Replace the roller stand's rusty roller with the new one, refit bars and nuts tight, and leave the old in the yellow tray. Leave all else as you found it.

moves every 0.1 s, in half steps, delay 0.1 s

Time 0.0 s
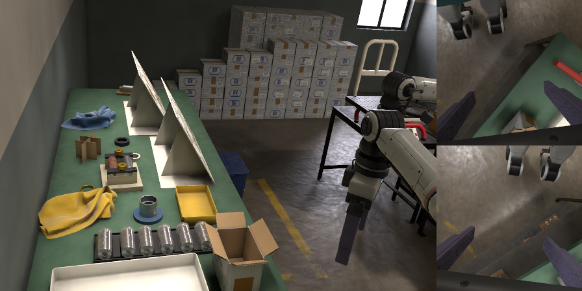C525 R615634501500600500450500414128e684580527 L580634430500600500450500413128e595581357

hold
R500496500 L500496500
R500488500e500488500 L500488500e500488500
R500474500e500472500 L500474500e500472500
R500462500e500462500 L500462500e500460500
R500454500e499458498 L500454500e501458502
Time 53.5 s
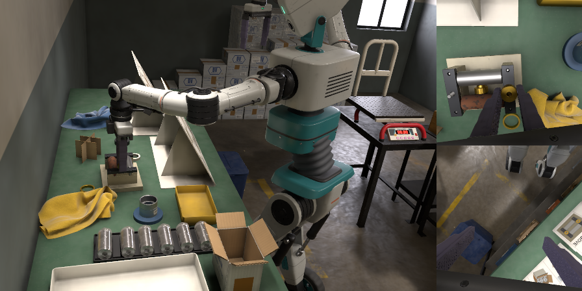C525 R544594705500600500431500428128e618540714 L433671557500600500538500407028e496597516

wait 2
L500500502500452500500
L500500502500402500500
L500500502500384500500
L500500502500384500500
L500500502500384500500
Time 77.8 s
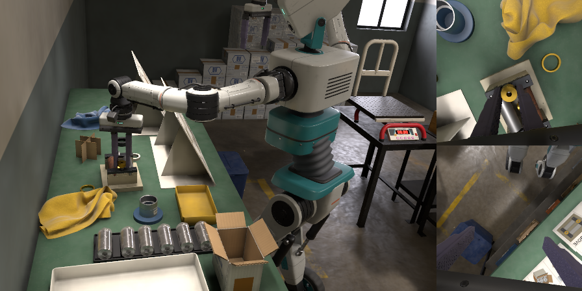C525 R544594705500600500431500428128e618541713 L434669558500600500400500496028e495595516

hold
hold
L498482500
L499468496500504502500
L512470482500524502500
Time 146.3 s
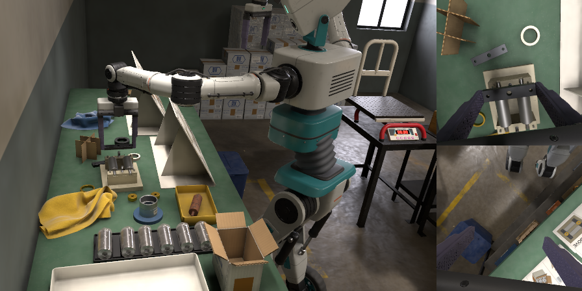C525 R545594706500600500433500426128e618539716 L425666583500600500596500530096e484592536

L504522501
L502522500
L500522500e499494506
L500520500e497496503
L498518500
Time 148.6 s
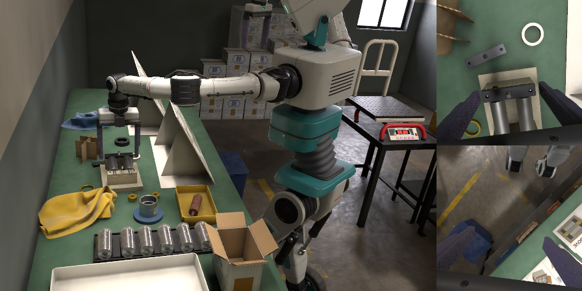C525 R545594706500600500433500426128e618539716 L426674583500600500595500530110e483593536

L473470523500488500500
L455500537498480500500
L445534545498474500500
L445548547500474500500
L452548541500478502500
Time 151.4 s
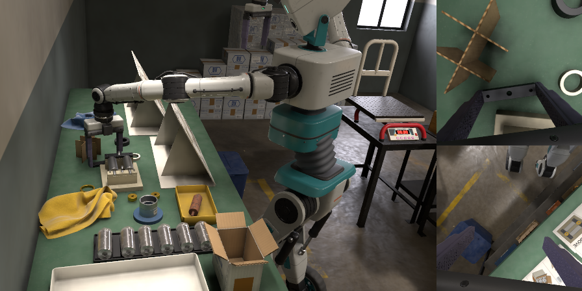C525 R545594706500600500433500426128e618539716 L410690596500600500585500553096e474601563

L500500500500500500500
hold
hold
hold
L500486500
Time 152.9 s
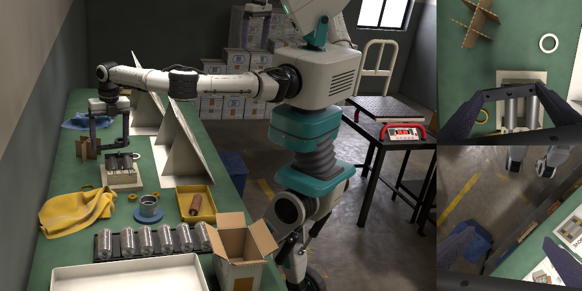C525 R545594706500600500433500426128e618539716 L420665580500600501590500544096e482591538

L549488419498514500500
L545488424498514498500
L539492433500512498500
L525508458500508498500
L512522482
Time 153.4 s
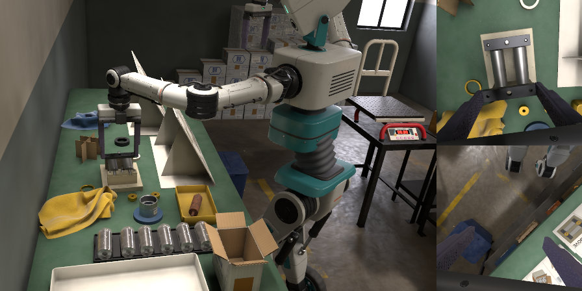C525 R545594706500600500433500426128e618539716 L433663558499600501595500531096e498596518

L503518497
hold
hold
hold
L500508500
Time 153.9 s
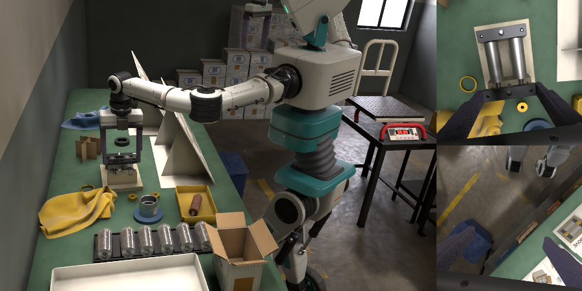C525 R545594706500600500433500426128e618539716 L434666557500600500595500530096e498596518

L502518500
L502522500
L502522502
L500520500
L500520500
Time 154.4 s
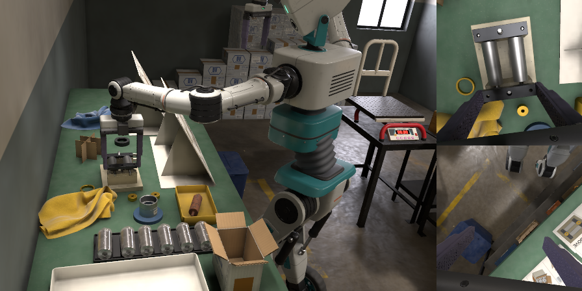C525 R545594706500600500433500426128e618539716 L434671557500600500595500530096e498596518

L500520500
L500518500
hold
hold
hold
L500506500498500500514
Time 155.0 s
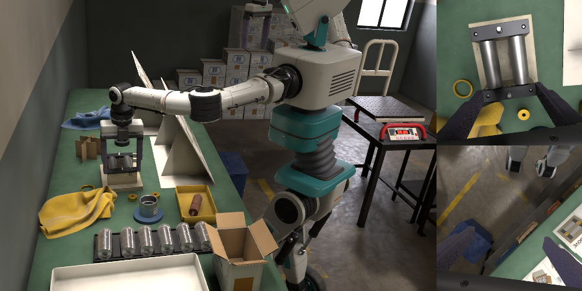C525 R545594706500600500433500426128e618539716 L434674557500600501595500530096e497596518

hold
hold
hold
hold
hold
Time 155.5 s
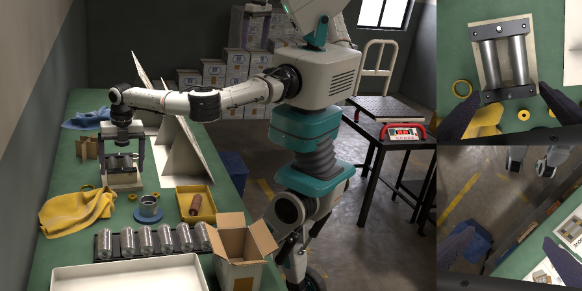C525 R545594706500600500433500426128e618539716 L434675557500600500595500530110e497596518

hold
hold
L500484500
L502468498500498500460
L516458493500490500460
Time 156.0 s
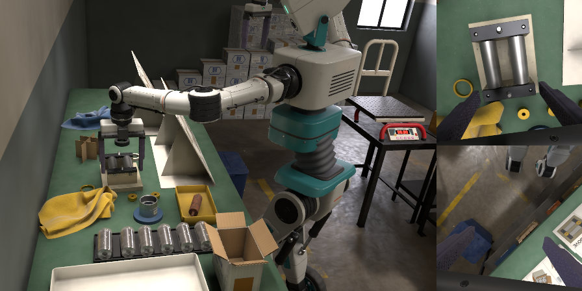C525 R545594706500600500433500426128e618539716 L434673557500600500595500530110e497596518

L532460485500478500460
L553486475500464500500e549524464
L572518469500454500500
L579532466500448498460
L580532464500448498474
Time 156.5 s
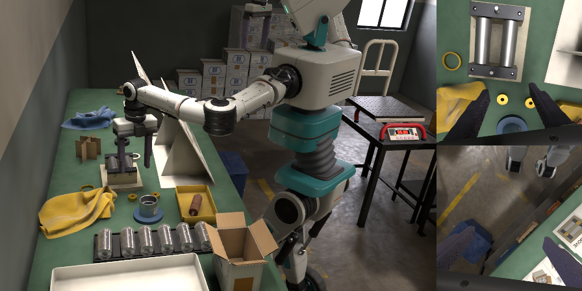C525 R545594706500600500433500426128e618539716 L449670550499600500579501562070e511602508

L575532467500452500500
L564532471500458500500e565522473
L539532482500474498500
L513528495
L502518500500498498500
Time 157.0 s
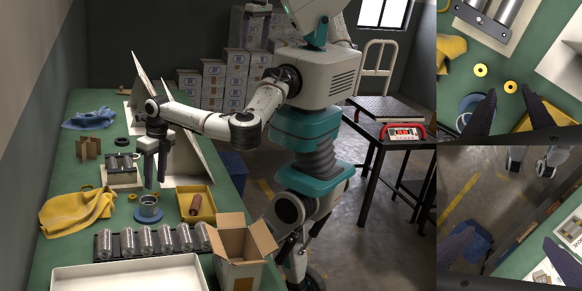C525 R545594706500600500433500426128e618539716 L463678544499600500557501582048e525606502

hold
hold
hold
L500510498500502500495
L500524498
L500534498
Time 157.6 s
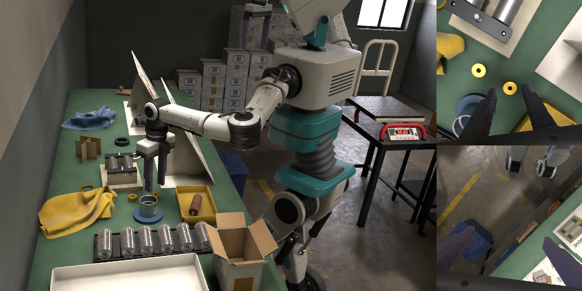C525 R545594706500600500433500426128e618539716 L463681544500600500557500582048e524605502

L502538498
L502534500
L500524500e500504500
L500512500e502510500
Le502506500
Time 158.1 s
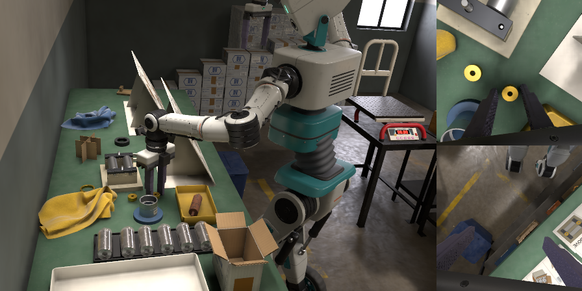C525 R545594706500600500433500426128e618539716 L463689544500600500557500582043e523605503

L500500500
hold
hold
L500500500500500500460
L500500500500500500460
L500500500500500500460
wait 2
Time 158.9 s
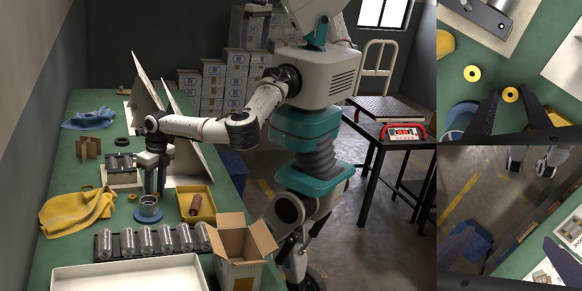C525 R545594706500600500433500426128e618539716 L463689544500600500557500582043e523606503

L500500500500500500472
hold
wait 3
L500482500
L500464500500498500500
L498440502500496500500
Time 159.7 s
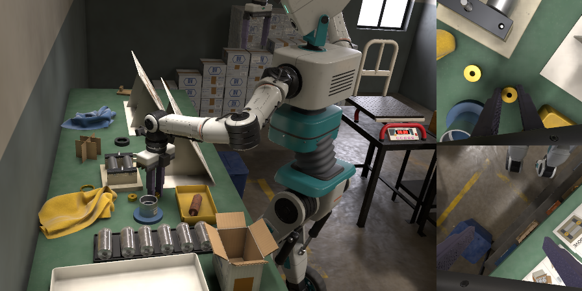C525 R545594706500600500433500426128e618539716 L463687544500600500557500582028e524606502

L492426508500490500500
L478432526500466500500e471500512
L460448540500444498500
L452466549500434498500
L452480551498430500500
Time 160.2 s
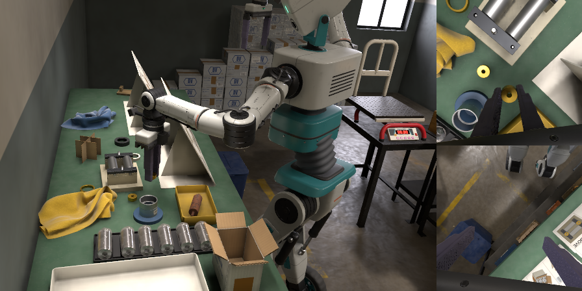C525 R545594706500600500433500426128e618539716 L457671550500600500529499596028e515603506

L450486550498428502500
L450486550500428502500
L452486549502430502500
L452484551502430502500
L450484550500428502500
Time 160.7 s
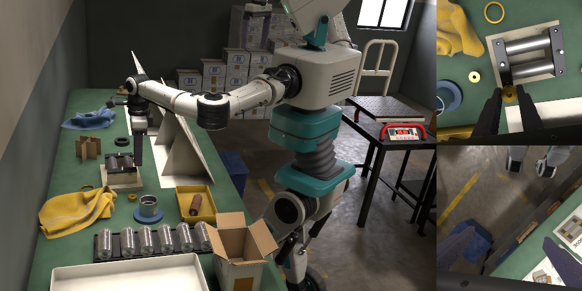C525 R545594706500600500433500426128e618539716 L445667563500600500470500595028e502598514

L452486551500428500500
L452486549500430500500
L452486549500430500500
L455486547500434502500e463476555
L460490542500442502500
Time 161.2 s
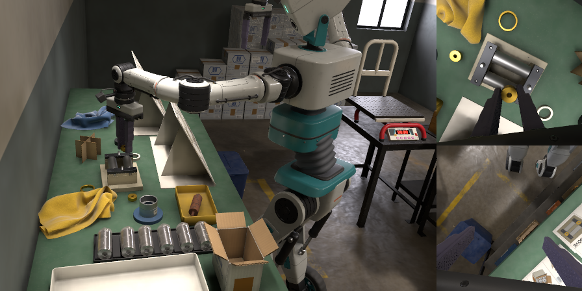C525 R545594706500600500433500426128e618539716 L430663578501600500414501551028e486591531

L472504527500462502500
L489522512500482500500
L497518503
L500506500
hold
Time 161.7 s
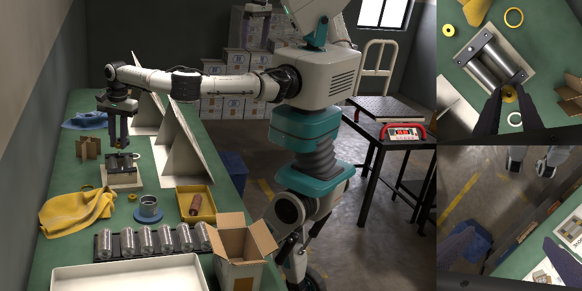C525 R545594706500600500433500426128e618539716 L425665583501600500404501528028e483590536

hold
L500508500
L502516500
L502520500
L502516500
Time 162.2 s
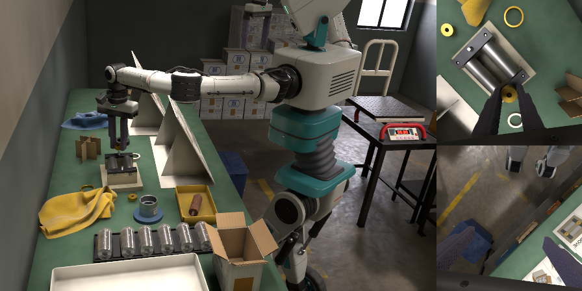C525 R545594706500600500433500426128e618539716 L426668583501600500404501529028e483591536

L500514500
L500514500
L500508500
hold
L500504498
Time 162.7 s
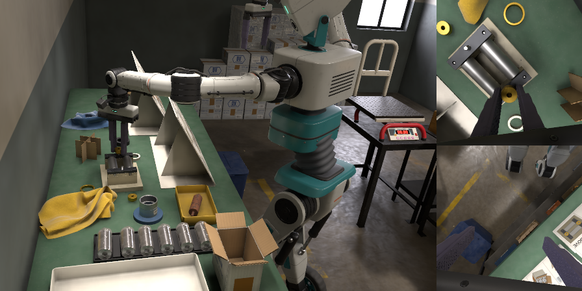C525 R545594706500600500433500426128e618539716 L426670583500600500404500529028e483591537

hold
L500504498500508502500
L500504498500548500500
L500504498500592500500
L500504498500614500500
L500504498500618500500
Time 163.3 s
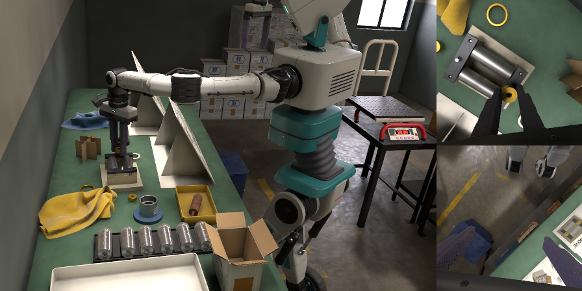C525 R545594706500600500433500426128e618539716 L426670583500600500427500568028e483592536

L500504498500618500500e500498500
L500504498500620500500
L500504498500620500500
L500504498500618500500
L500504498500618500500
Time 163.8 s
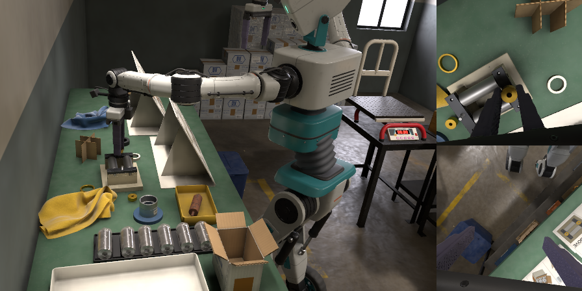C525 R545594706500600500433500426128e618539716 L426670583500600500528500596028e483592536

L500504498500620500500e500496502
L500504498500620500500
L500504498500618500500
L500504498498618500500
L500504498498620500500
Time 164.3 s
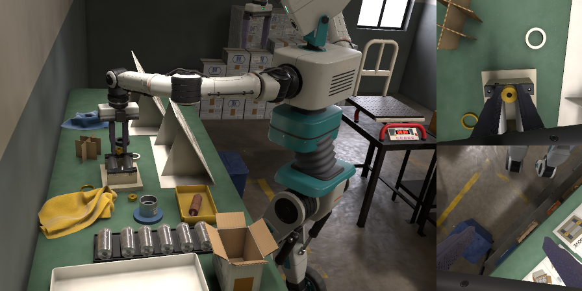C525 R545594706500600500433500426128e618539716 L426670583500600501596500529028e483592536

L500504498500620500500
L500504498500618500500
L500504498498618500500e499496504
L500504498498620500500
L500504498500620500500
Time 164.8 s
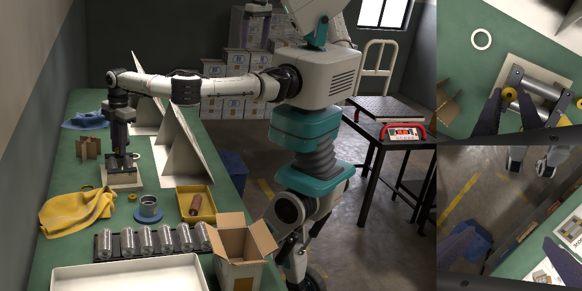C525 R545594706500600500433500426128e618539716 L426670583500600500560500420028e483592536

L500504498500610500512
L500504498498568500500
L500504498500526500500
hold
L500500500500492500500
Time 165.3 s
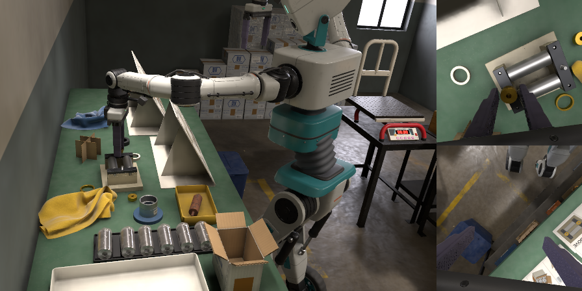C525 R545594706500600500433500426128e618539716 L426671583500600500500500400040e483593536

L500500502500450500500
L500500502500406500500
L500500500500386500500e500494502
L500498498500384500500
L500498500500382500500
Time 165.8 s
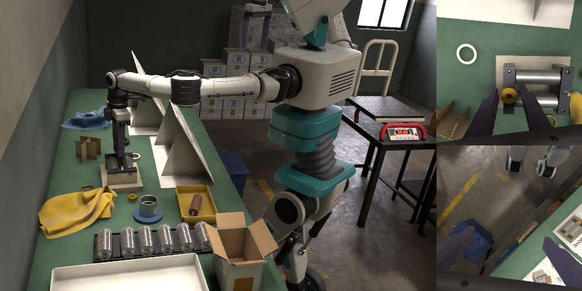C525 R545594706500600500433500426128e618539716 L426671583500600500555500416040e483592536

L500500500500382500500
L498500500500382500500
L500500500500382500500
L500500500500382500500e502492502
L500498500500382500500
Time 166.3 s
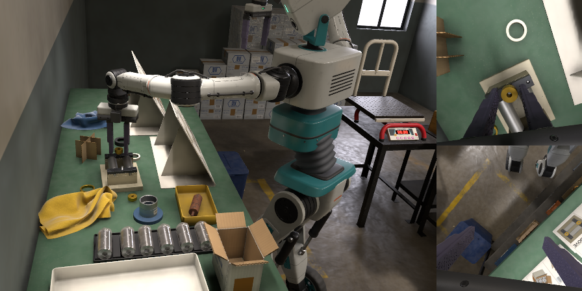C525 R545594706500600500433500426128e618539716 L426671583500600500599500512040e483593536

L500498500500382500500
L500500500500382500500
L500500500500384500500
L500500500500384500500
L500500498500382500500
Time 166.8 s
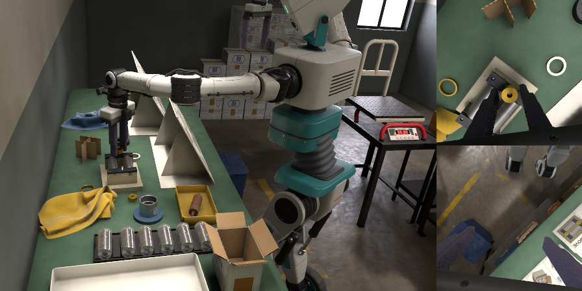C525 R545594706500600500433500426128e618539716 L426671583500600500524500597040e483592536

L500500500498382500500e499496504
L500500500498382500500
L500498502500382502500
L500500498500382500500
L500500498500390500460e500496502
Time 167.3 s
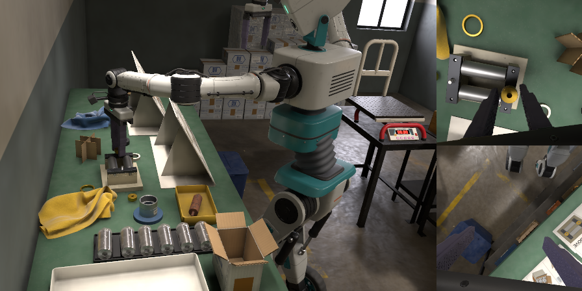C525 R545594706500600500433500426128e618539716 L426671583500600500424500565040e483592536

L500500500500432500500
L500500502500476500500
hold
hold
hold
L500500500500550500500
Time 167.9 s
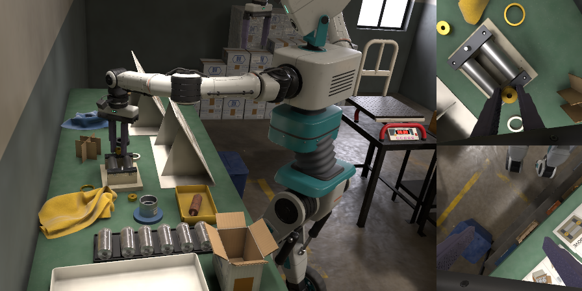C525 R545594706500600500433500426128e618539716 L426670583500600500404500528028e483591536

L500500500500598500500
L500500500500616500500
L502500500500618500500
L502500500500618500500e502496498
L502500498500618500500
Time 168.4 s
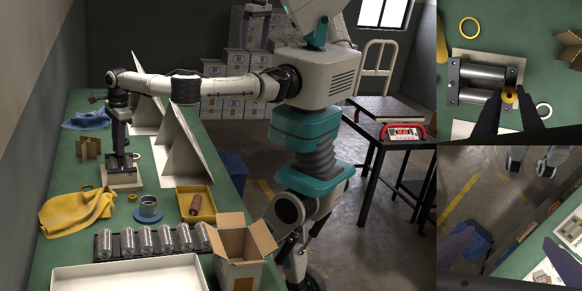C525 R545594706500600500433500426128e618539716 L425671583500600500463500593028e483592536

L502500498500618500500
L502500498500618500500
L502500498500618500500
L503500497498618500500
L503500497498618500500e500498502
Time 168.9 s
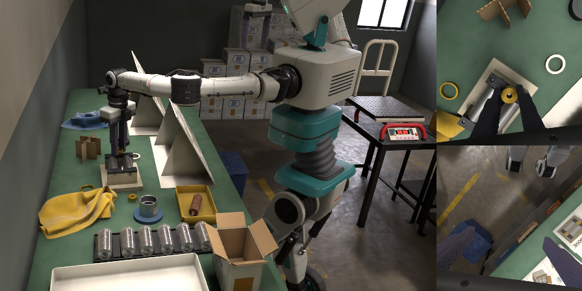C525 R545594706500600500433500426128e618539716 L425671583500600501558500581028e483592536

L501500496498616500500
L501500496498616500500
L501500496498618500500
L501500496498618500500e500498502
L499500496500618500500
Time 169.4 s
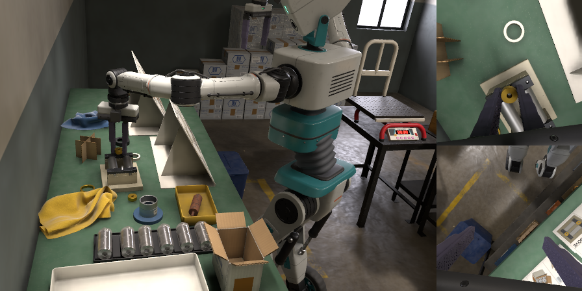C525 R545594706500600500433500426128e618539716 L426671583500600501599500484028e483593536

L499500496500618500500
L499500496498618500500
L499500496500618502500e500498500
L498500498500610502511
L497500497498568502500
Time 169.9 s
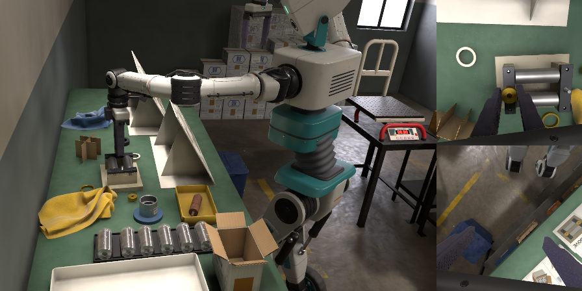C525 R545594706500600500433500426128e618539716 L426671583500600501530501405028e483592536

L497500497500524500500
hold
L500500500500492500500
L502500502500450502500
L500500502500406500500
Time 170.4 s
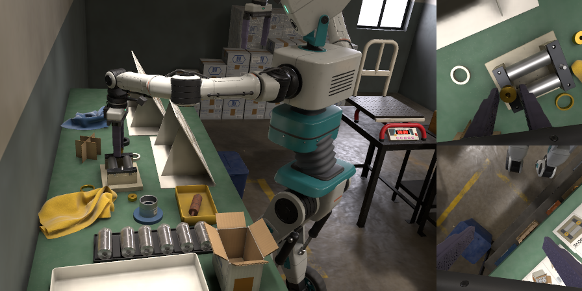C525 R545594706500600500433500426128e618539716 L426671583500600500507500400039e483593536

L500500500500386500500
L500500500500382500500e499492504
L500500500500382500500
L500498500500382500500
L500502498500382500500
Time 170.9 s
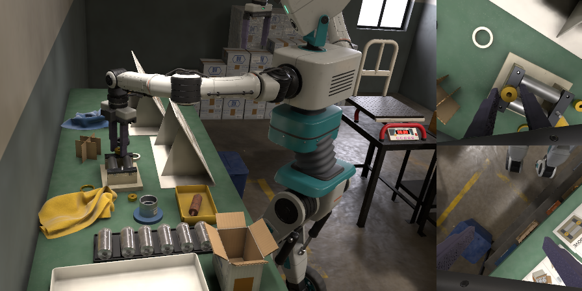C525 R545594706500600500433500426128e618539716 L426671583500600500591500458039e483592536

L500502498500382500500
L500500500500382500500
L500498500500384500500
L500500500500384500500e500496502
L500500500500382502500
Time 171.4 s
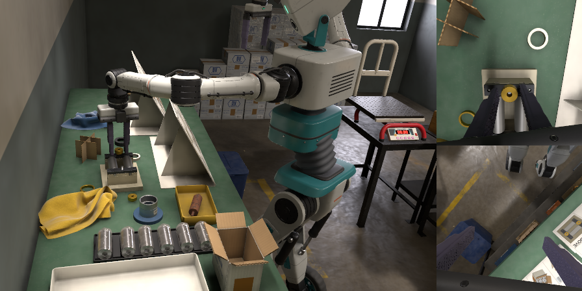C525 R545594706500600500433500426128e618539716 L426671583500600500585500553039e483592536

L500500502500382502500
L500500500500382500500
L500500500500382500500
L500500500500382500500e499492504
L500500500500382500500
